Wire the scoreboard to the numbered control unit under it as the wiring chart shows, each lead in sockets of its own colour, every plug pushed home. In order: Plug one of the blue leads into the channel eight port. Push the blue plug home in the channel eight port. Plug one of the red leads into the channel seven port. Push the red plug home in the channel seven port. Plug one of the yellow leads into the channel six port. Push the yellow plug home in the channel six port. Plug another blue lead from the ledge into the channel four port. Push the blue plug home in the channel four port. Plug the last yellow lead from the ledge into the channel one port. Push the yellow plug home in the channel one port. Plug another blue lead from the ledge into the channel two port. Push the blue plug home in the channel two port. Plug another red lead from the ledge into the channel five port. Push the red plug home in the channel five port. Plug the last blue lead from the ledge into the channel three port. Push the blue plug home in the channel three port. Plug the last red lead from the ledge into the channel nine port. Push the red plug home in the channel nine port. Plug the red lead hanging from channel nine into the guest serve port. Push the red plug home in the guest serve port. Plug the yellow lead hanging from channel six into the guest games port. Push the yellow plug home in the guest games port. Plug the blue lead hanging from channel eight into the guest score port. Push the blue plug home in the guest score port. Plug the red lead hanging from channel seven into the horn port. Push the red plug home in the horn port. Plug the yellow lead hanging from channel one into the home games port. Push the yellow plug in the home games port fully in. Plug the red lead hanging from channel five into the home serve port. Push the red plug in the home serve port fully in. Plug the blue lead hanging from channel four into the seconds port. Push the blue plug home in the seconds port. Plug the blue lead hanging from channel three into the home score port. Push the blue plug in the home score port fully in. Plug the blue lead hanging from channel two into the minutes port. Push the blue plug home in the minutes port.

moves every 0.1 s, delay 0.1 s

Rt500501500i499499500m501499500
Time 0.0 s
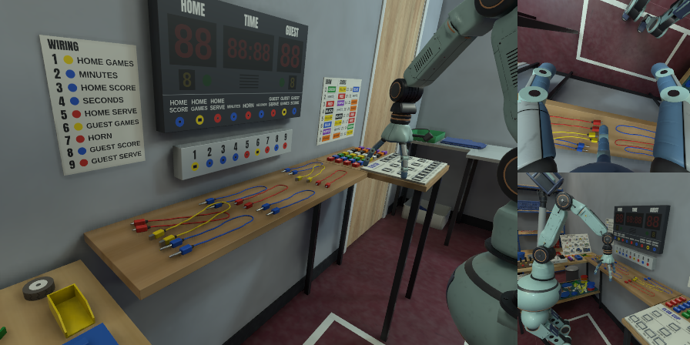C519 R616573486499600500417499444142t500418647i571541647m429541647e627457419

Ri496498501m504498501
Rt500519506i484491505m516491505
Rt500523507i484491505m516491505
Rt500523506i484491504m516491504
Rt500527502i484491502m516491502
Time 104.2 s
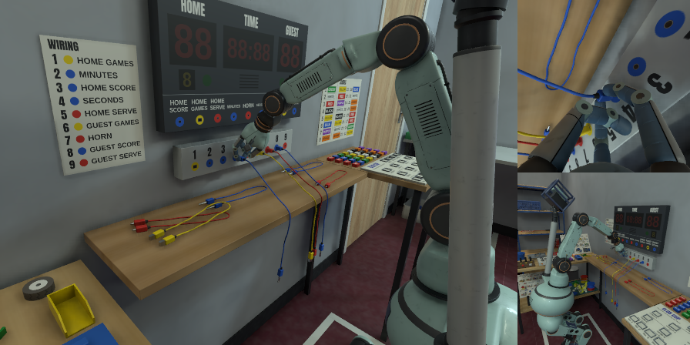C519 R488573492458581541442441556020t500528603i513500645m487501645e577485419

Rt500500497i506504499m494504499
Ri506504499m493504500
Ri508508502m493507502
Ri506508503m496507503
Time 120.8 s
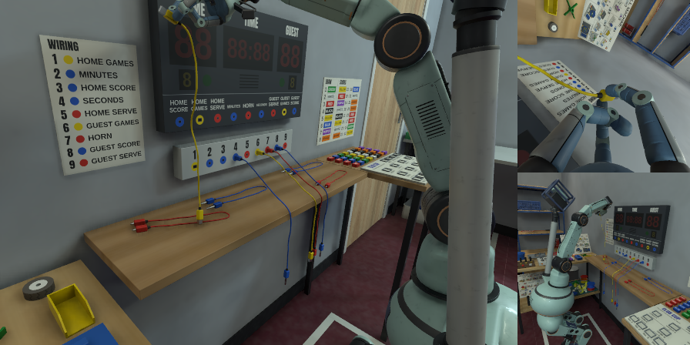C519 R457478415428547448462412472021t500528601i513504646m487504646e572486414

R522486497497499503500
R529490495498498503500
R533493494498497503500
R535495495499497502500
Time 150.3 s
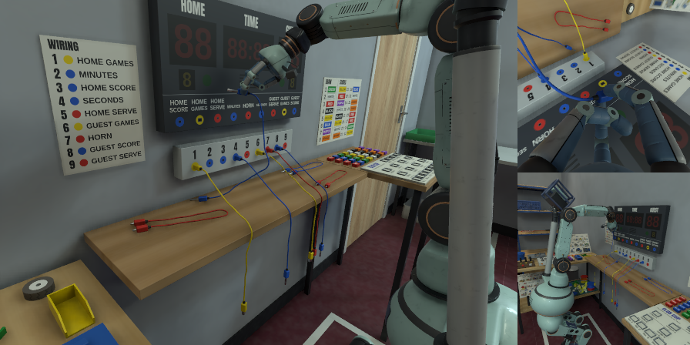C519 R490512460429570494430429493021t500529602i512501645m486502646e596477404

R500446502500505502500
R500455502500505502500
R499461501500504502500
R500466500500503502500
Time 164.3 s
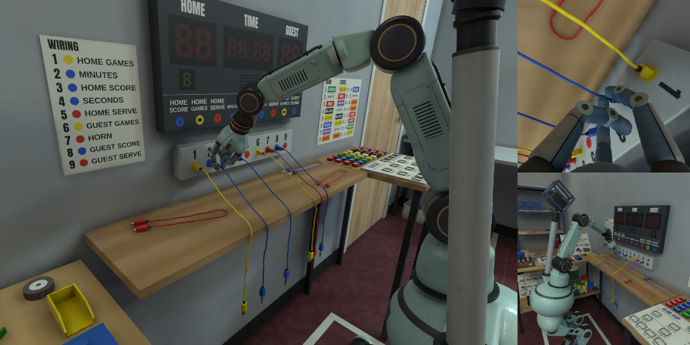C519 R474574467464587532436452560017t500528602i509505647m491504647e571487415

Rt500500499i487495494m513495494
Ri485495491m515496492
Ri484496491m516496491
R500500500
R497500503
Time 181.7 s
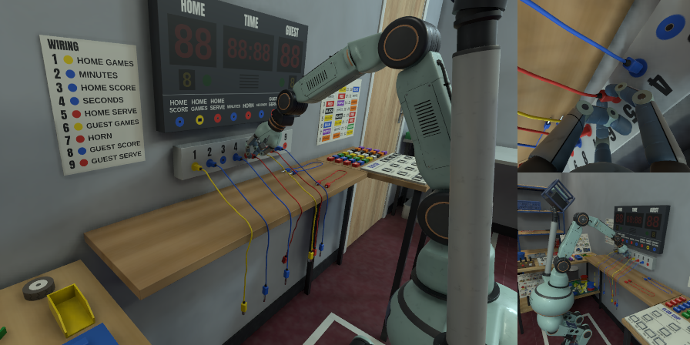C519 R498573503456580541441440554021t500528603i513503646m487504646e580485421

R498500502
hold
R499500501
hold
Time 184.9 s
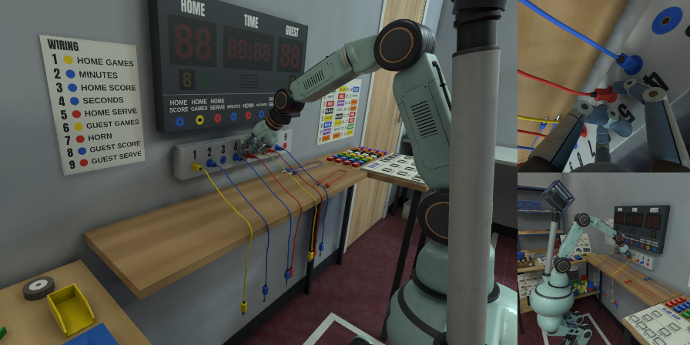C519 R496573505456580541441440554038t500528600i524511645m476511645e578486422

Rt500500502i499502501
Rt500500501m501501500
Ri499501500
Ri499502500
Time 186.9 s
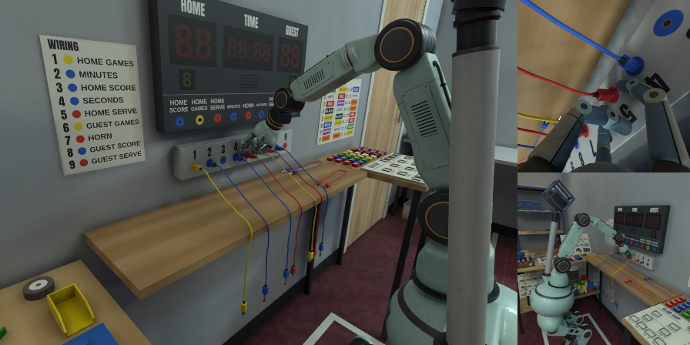C519 R497573504457581539440442555042t500528603i527514648m475514647e578486422

R510502492495500493500i497499499
R508502494496500495500m501500500
R504500497497500498500
R501500499
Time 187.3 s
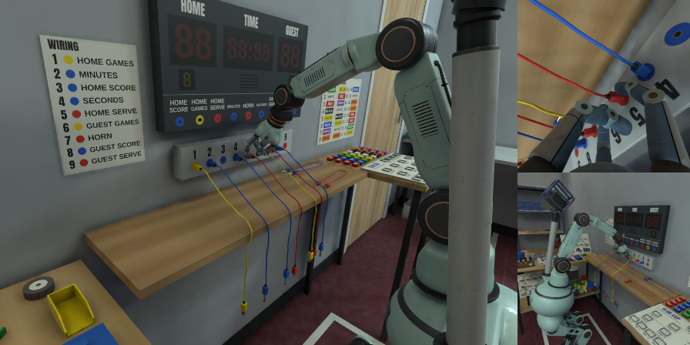C519 R501574501464587533436451558038t500529602i523513647m477513647e579485421

hold
hold
hold
hold
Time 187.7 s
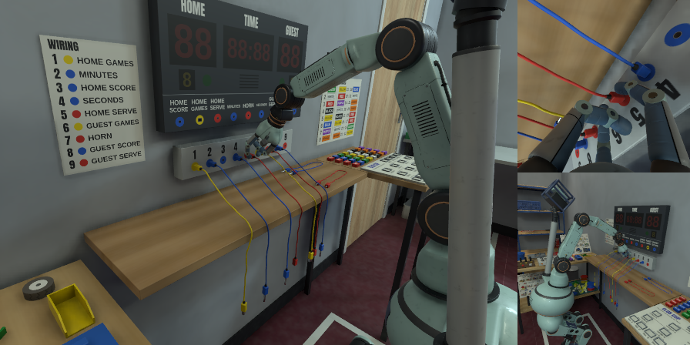C519 R501574500464587533436451559038t500528603i523513647m477513647e579485422

hold
hold
Ri494496501m506496501
hold
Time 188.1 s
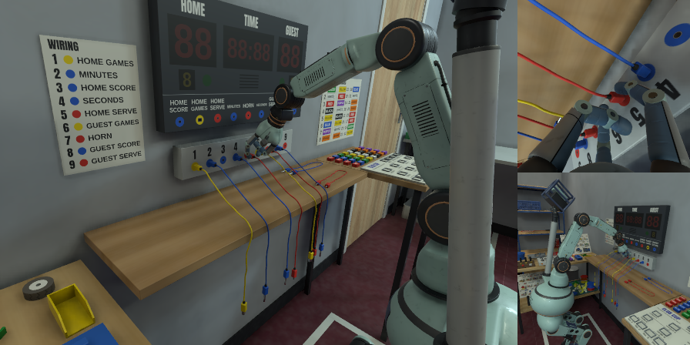C519 R501574500464587533436451559038t500529602i523513647m477513647e579485422

Ri494496501m507496501
Ri493496500m508496500
Ri492495499m509495499
Ri491495498m510495498
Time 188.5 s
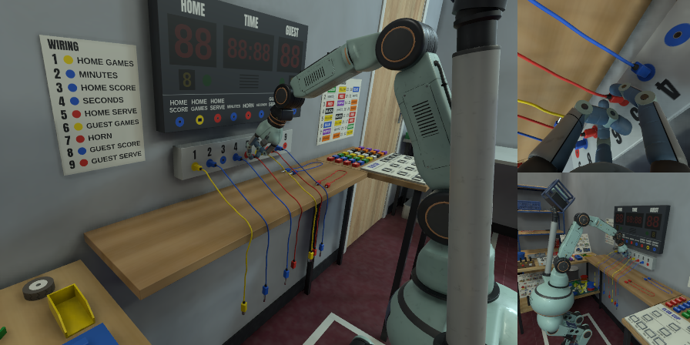C519 R501574500464587533436451559026t500528603i515508648m486508648e579485422

Ri491495498m508496498
Ri493497498m506497497
Ri490496496m509495495
Ri487495494m512494493
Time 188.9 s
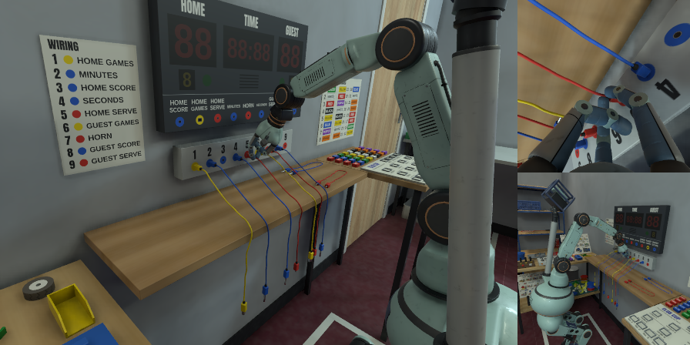C519 R501574501464587533436451559017t500529603i509504647m491504647e579485422

Rt500500498i486495492m514494491
Rt500499497i484495491m515495491
Ri484496491m516496491
Ri483497491m517497491
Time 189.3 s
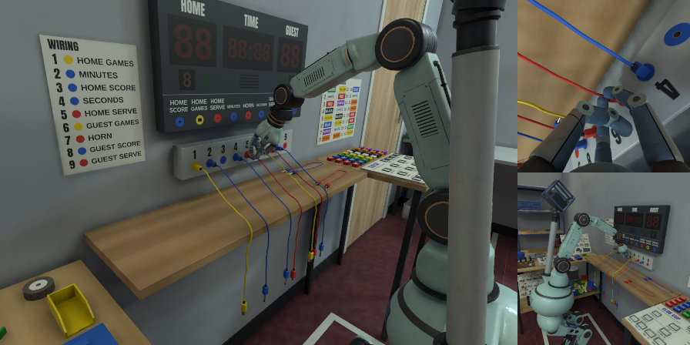C519 R501574501464587533436451559014t500528600i508503647m491503647e579485422

hold
hold
R499500501
R496500504
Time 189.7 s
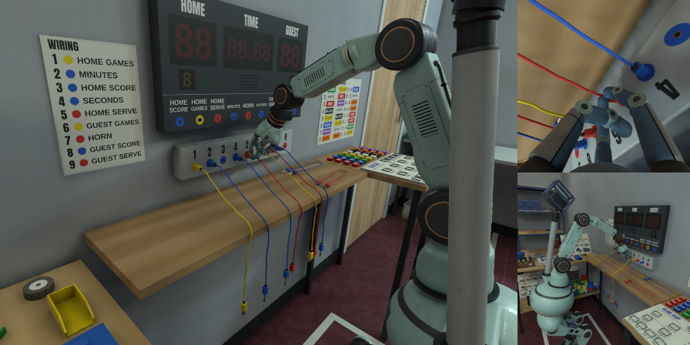C519 R501574501464587533436451559014t500527600i508503647m491503647e579485422

R493499507
R492499508
R490499509i496507499m506506499
R489498510t500500499i495511500m507510500
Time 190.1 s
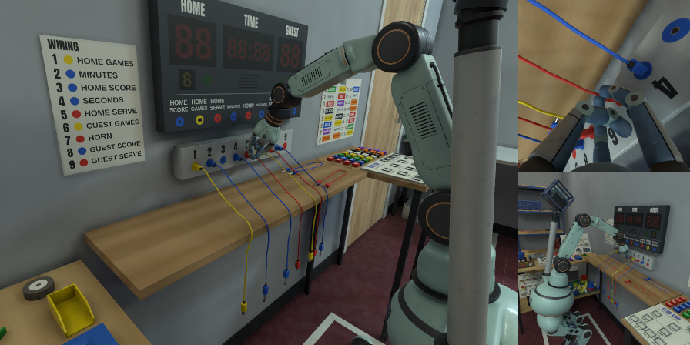C519 R499573502464588532435452559015t500527600i508495644m491496644e577487423

R490499510501500500500i497512501m505511501
Ri498512503m504511502
Rt500500501i498513504m502513504
Ri497512504m500513505
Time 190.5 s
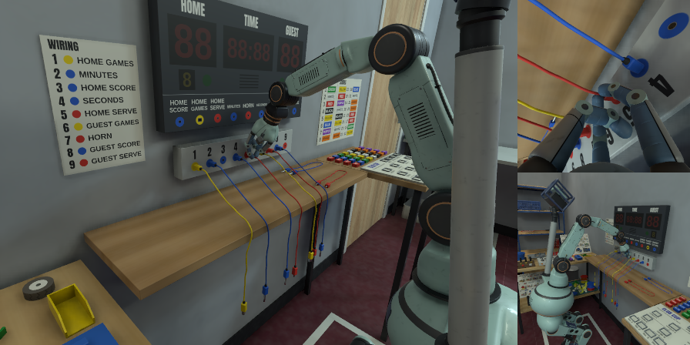C519 R498573504465588532435452559017t500527599i510494643m492494643e576488425

hold
hold
hold
hold
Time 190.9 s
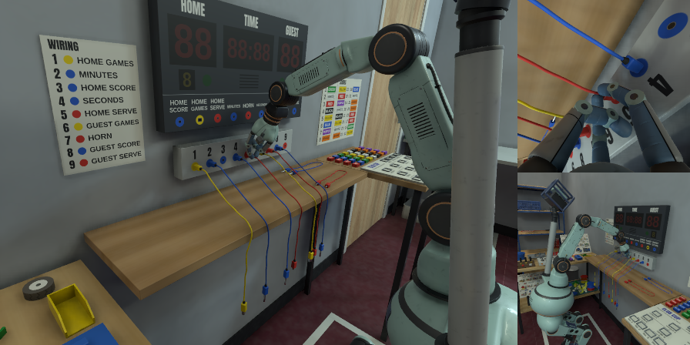C519 R498573504465588532435452559017t500527600i510493644m492493644e576488425

R494502506t500500499i506504500m493504500
hold
Ri506505500
Ri504509500m496508500
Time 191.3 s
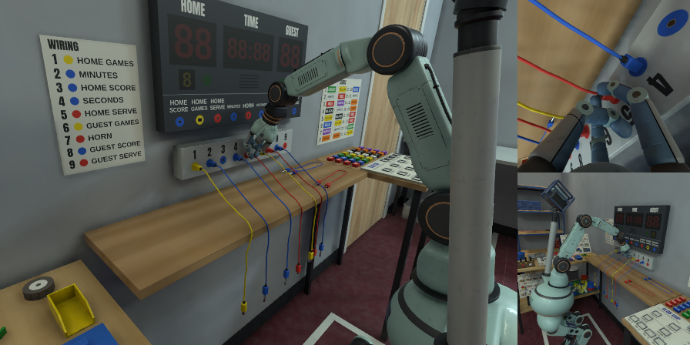C519 R497573505464588532435452559022t500527599i512490641m487494643e575488425

Rt500500501i501514501m493507501
Ri503515503m490506503
Rt500500502i507517507m487505504
Rt500501502i508517508m491503503
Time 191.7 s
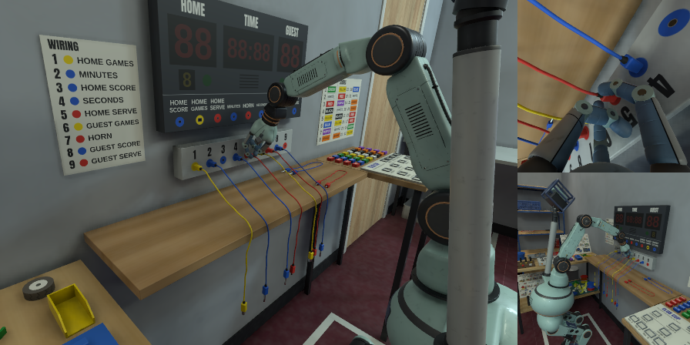C519 R497573505464588532435452559027t500527600i514493638m479502645e575488425

Rt500501502i509516506
Ri510508504m500504501
Rt500499498i504503501m502506500
Rm503507499
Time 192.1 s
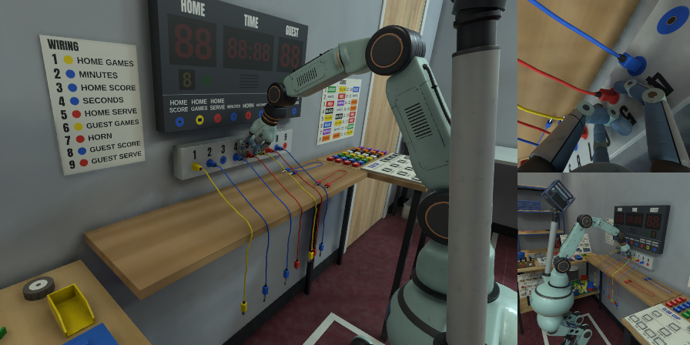C519 R496573505464587533435451559039t500528602i525512647m474506647e575488425

Ri498499499m502504499
Ri498500500m501503500
Ri498501500
Rm501502500
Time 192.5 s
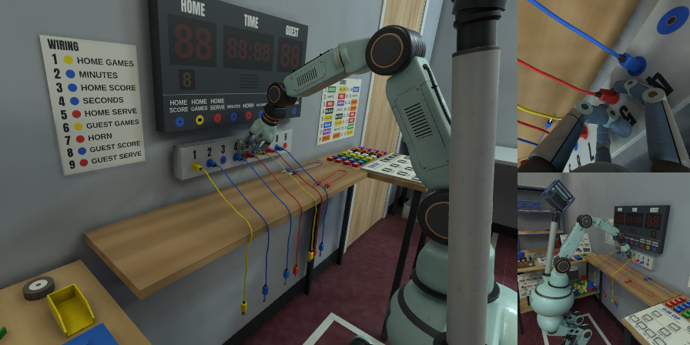C519 R496573505464587533435451559037t500527600i524512647m476511647e575488425

Rt500501501i499501500
Rt500501502i499502500
Rt500501502m500502500
hold
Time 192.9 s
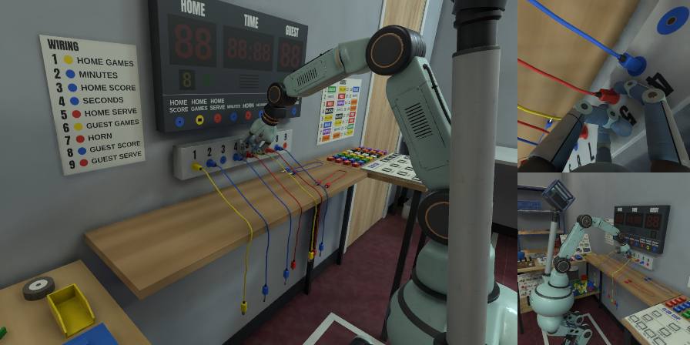C519 R496573505464587533435451559038t500528601i523512647m477512646e575488425

Rt500500501i499502500
Ri499503500
hold
Ri500503500m499502501
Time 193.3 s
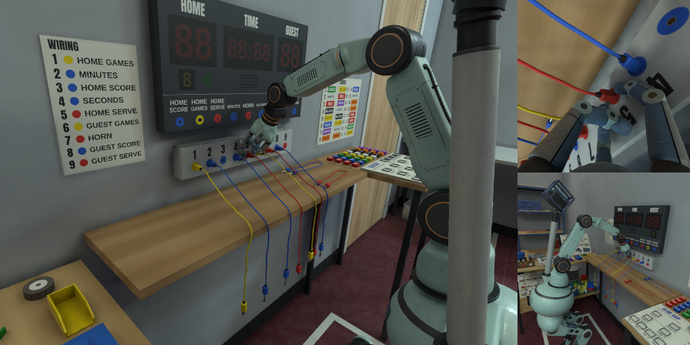C519 R496573505464587533435451559038t500528602i523513646m477513646e575488425

hold
Ri501503501m499503501
hold
hold
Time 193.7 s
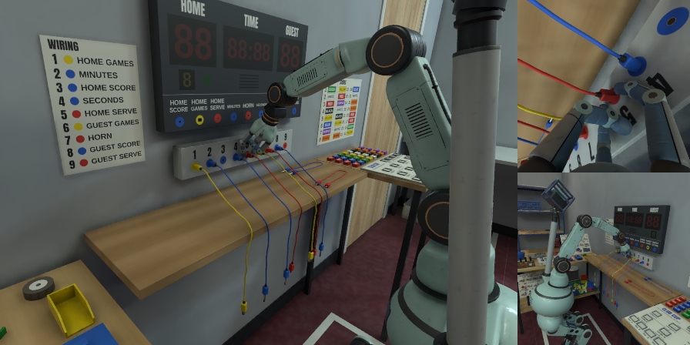C519 R496573505464587533435451559038t500528602i522513646m477513647e575488425

hold
hold
hold
hold
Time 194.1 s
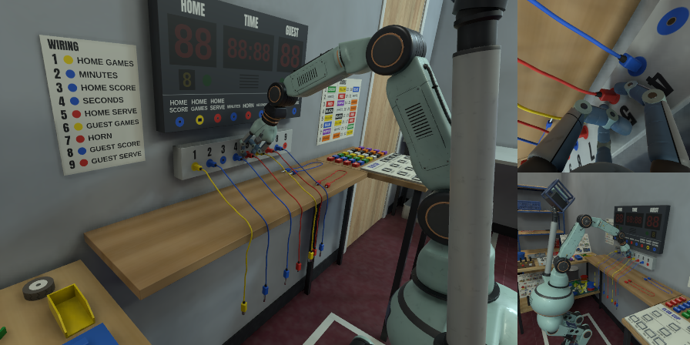C519 R496573505464587533435451559038t500528603i523513647m477513647e575488425

hold
hold
hold
hold
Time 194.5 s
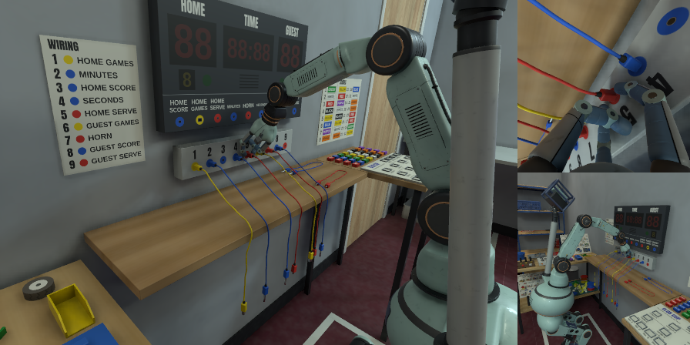C519 R496573505464587533435451559038t500528602i523513647m477513647e575488425

hold
hold
hold
hold
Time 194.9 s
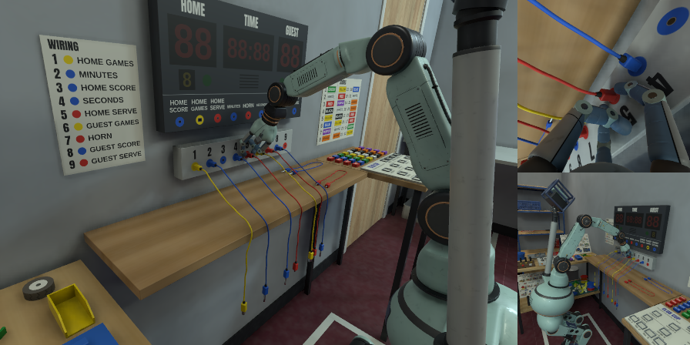C519 R496573505464587533435451559038t500528603i523513647m477513647e575488425

hold
hold
hold
hold
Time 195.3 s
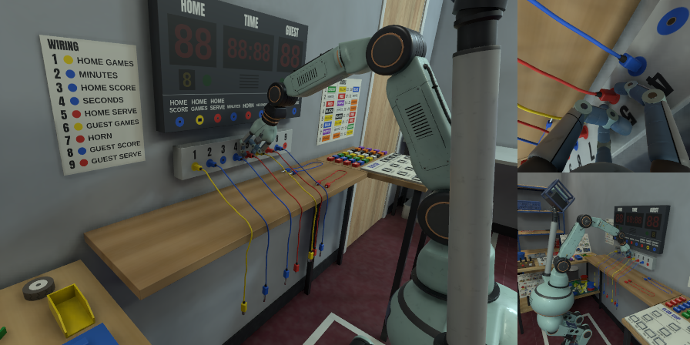C519 R496573505464587533435451559038t500528602i523513647m477513647e575488425

hold
hold
hold
hold
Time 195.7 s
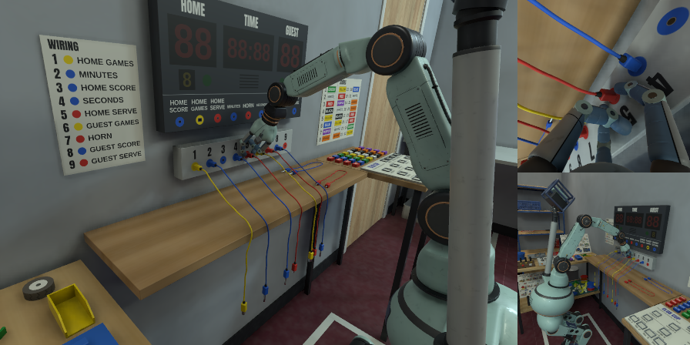C519 R496573505464587533435451559038t500528603i523513647m477513647e575488425

hold
hold
hold
hold
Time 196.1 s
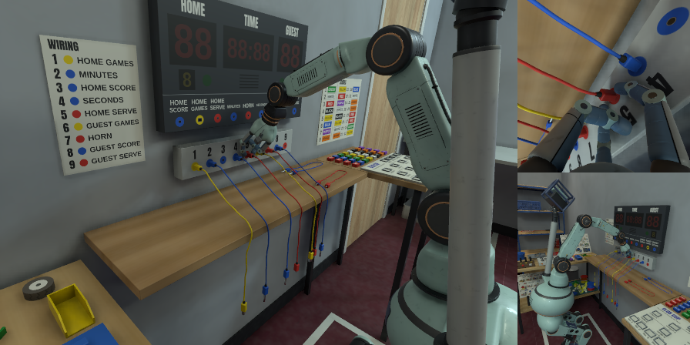C519 R496573505464587533435451559038t500528602i523513647m477513647e575488425

hold
hold
hold
hold
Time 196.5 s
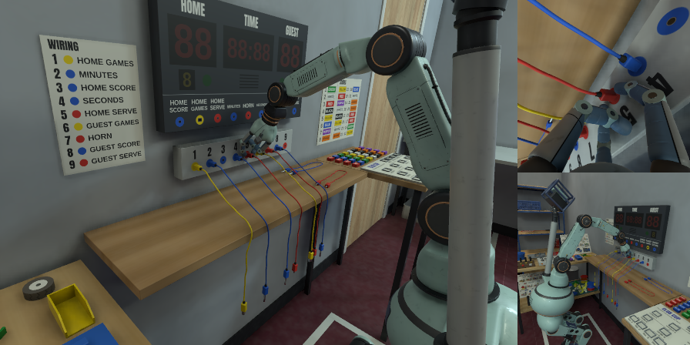C519 R496573505464587533435451559038t500528602i523513647m477513647e575488425

hold
hold
hold
hold
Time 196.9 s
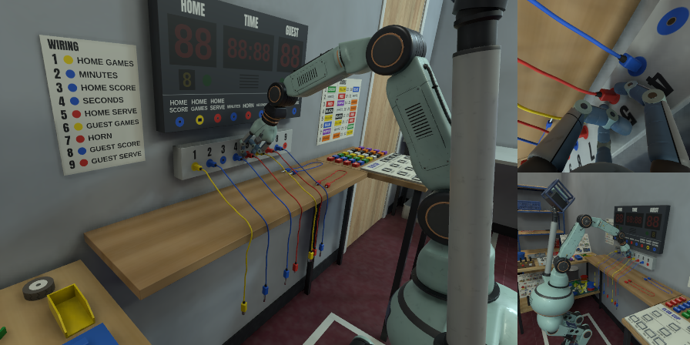C519 R496573505464587533435451559038t500528603i523513647m477513647e575488425

hold
hold
hold
hold
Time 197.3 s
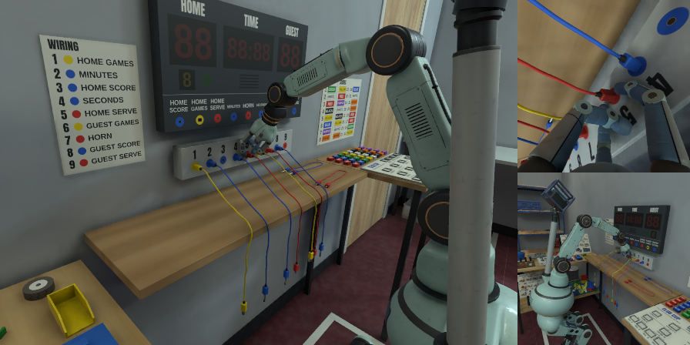C519 R496573505464587533435451559038t500528602i523513647m477513647e575488425

hold
hold
hold
hold
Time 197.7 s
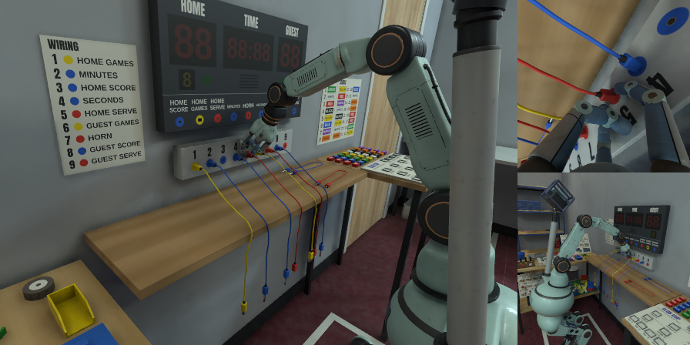C519 R496573505464587533435451559038t500528603i523513647m477513647e575488425

R500497500
R503493500
R512492499499498498500
R522494499498496497500i500498499m500498499
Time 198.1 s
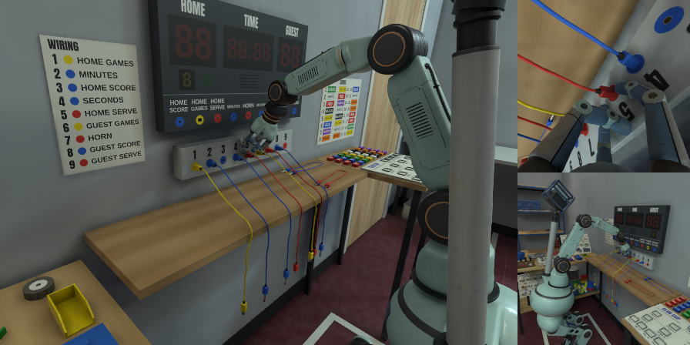C519 R497571505464587533435452559040t500528602i523515647m477515647e576488425

R534497501497493495500i500498499
R544501504496489494500
R552506509494486494500
R556510516494483495500m500501500
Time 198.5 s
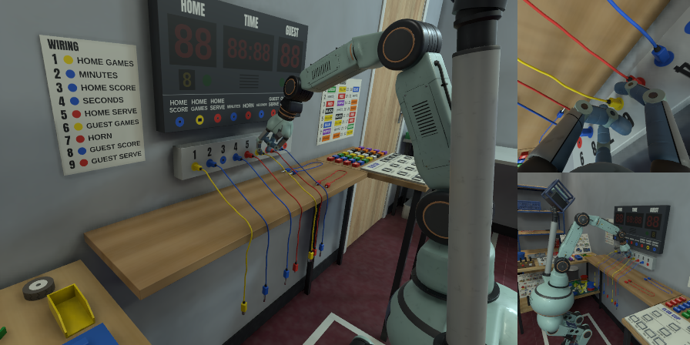C519 R514571505467591524425459552038t500528603i523513646m477513646e581485423

R555513524494480497500
R550515530494479499500
R545517539495477502500
R539517546497475505500
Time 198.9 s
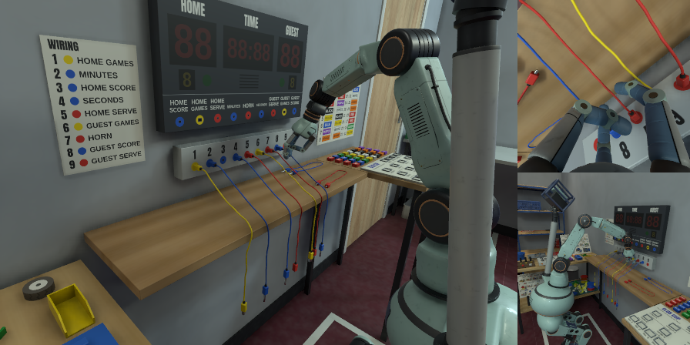C519 R536576515464593506412464531038t500528602i523513646m477514646e585488432

R532518551498474509500
R524520554500474511500
R516522555502475512500
R509522552503478513500
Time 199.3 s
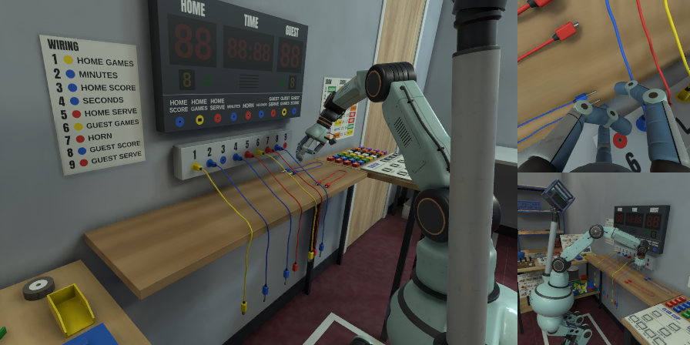C519 R549583537453587488412452496038t500528602i523513646m477514646e588504457

R504522542504483511500
R501521531504488509500
R499516517502493506500
R498512508501497503500
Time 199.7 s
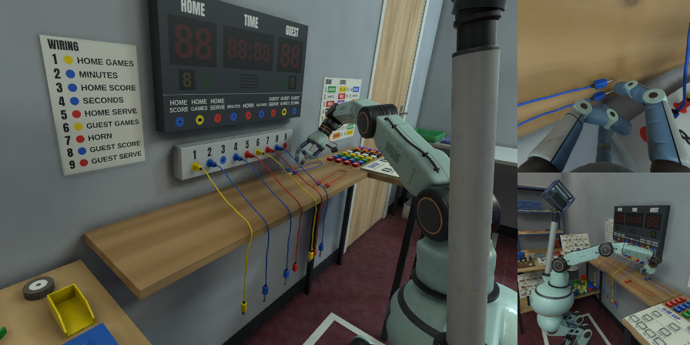C519 R551592553444581480424441474038t500528603i523513646m477514646e594534478

R498506503
hold
hold
hold
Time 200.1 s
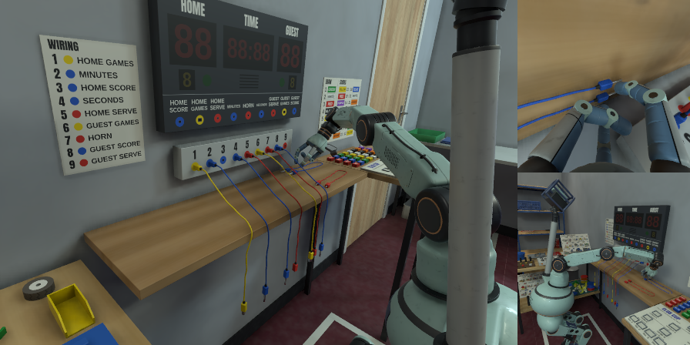C519 R551594554443580479425440473039t500528602i523513646m477514646e595540481

hold
R496503500
R493506499
R490511499
R490513498
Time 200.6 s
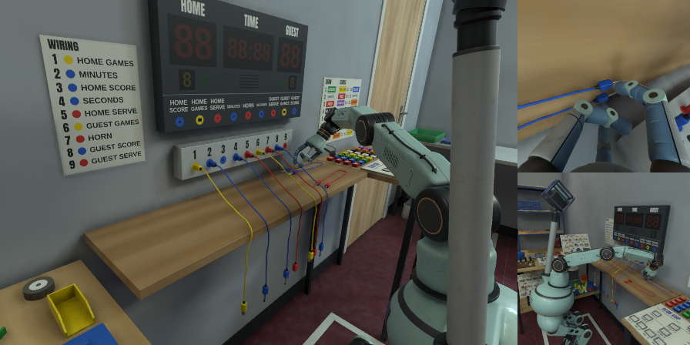C519 R549596554443580479425440473038t500528603i523513646m477514646e594541481

R492514499
R496512500501501499500
R499510500
R500505500500500500500
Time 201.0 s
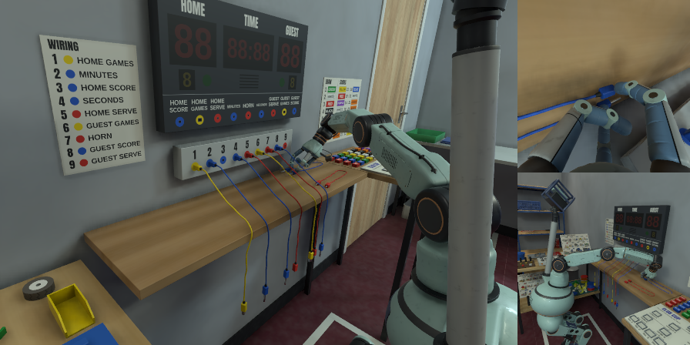C519 R546601554444580480424440473039t500528602i523513646m477514646e592541481

R500503500
hold
R500500500m500499501
hold
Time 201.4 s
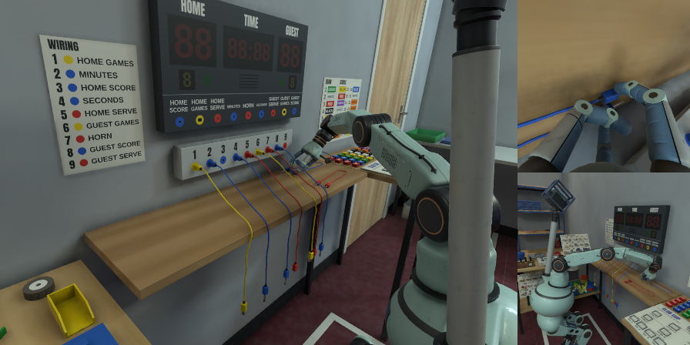C519 R546603554444580480424440473038t500528602i523513646m477514646e592541481

Ri493496501m507495500
Ri491495499m510494498
Ri491494499m510494498
Ri489494497m511494497
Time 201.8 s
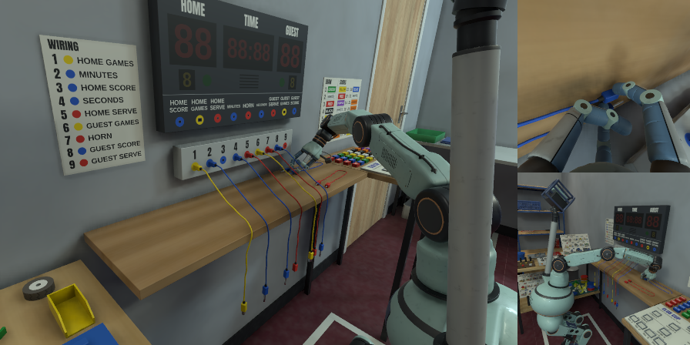C519 R546603554444580480424440473031t500528602i519511647m482510647e592542481

Ri489494497m510494497
Ri489494496m511495496
hold
Ri490496495
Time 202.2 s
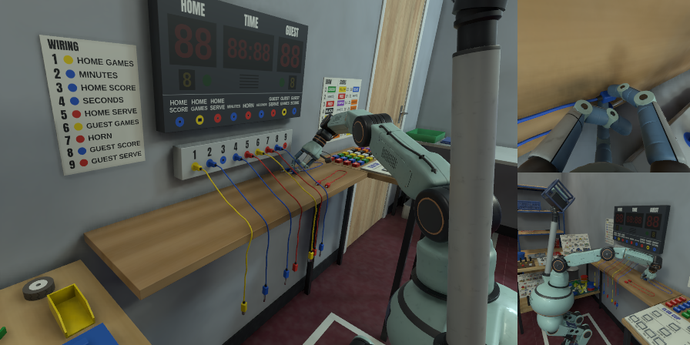C519 R546602554444580480425440473024t500528602i514507647m486506646e592541481

hold
hold
R501497499
R502490498
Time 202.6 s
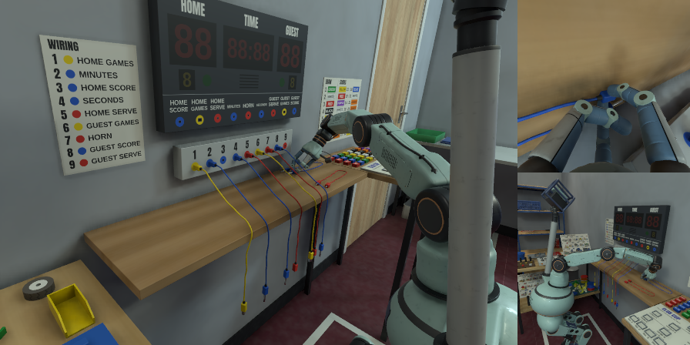C519 R546602554444580480425440473023t500528603i514507647m487506646e592541481

R506478496500502500500
R510467494500504501500
R514455491500507502500
R516447490499509502500
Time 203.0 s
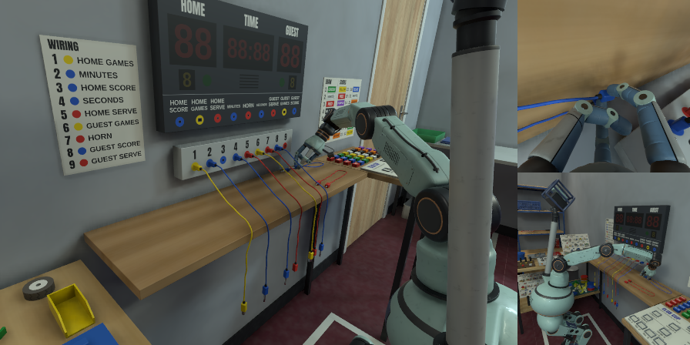C519 R548594552443580482424440475022t500528603i514506647m487503646e593533478

R516440491499513503500
R513437494499517504500
R511434497500520505500
R507435501500522506500
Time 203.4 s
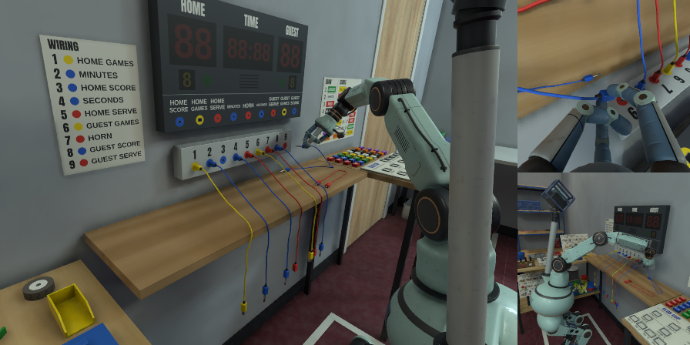C519 R555568549436577493424436491022t500528602i514506647m487503646e597513466

R506434502500525506500
R507434503501528507500
R508434502502529507500
R508435503503531507500
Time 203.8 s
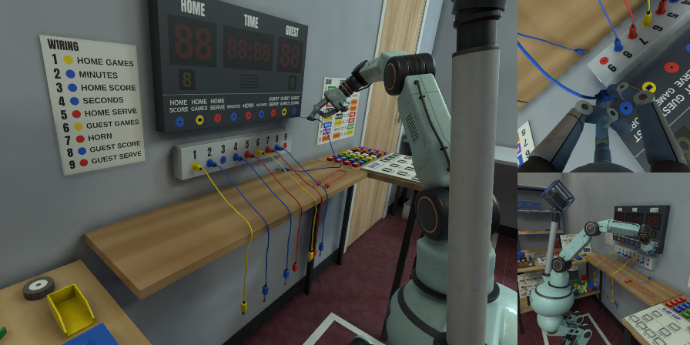C519 R558540550432571519432429518022t500528602i514506647m487503645e599497452

R507438504504532507500
R506439505506532507500
R505442505506531506500
R504449506506529504500
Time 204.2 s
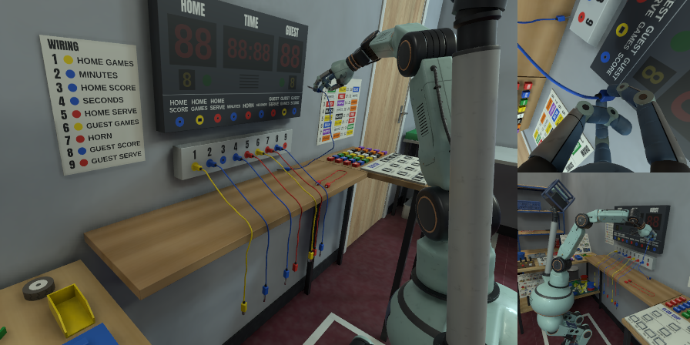C519 R562512553442562553454421541022t500528603i514506647m487503645e597486434

R502454507506528503500
R501459506506525503500
R501464506506522503500
R501466505505521502500
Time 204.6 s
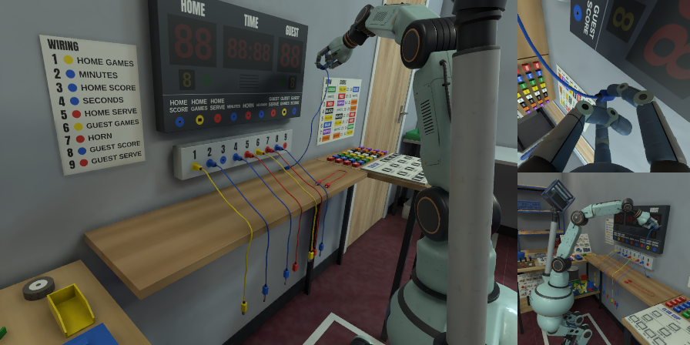C519 R564492556465554577477416549022t500528602i514506647m488503645e594483425

R501469503505521501500
R503471501505520501500
R507473498505519501500
R512476494503518501500
